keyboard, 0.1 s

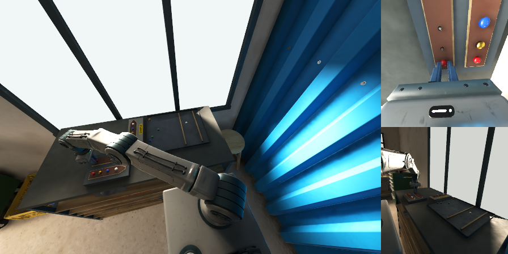R -579 719 336, -8 100 -2, 21 0 -98, 14. Base. Camera 770, 0 77 64, 100 0 0

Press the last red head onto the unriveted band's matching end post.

> z15
